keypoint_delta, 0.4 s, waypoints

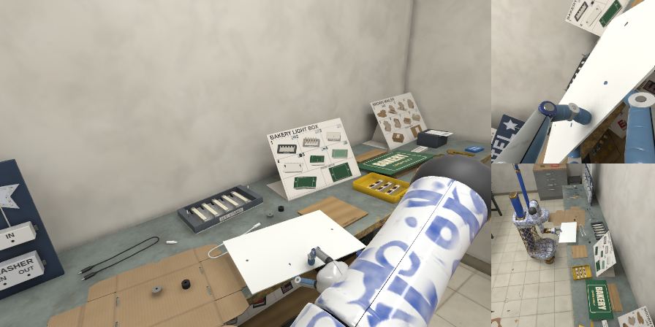R 113 503 595, -41 -3 91, -4 100 2, 75, tips 0 19 119, 48 33 147, -48 33 148. Base. Camera 594, -4 36 93, 99 10 0

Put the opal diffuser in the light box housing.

R499500499498514500499483500t500517460i490469498m511469498 B500500500
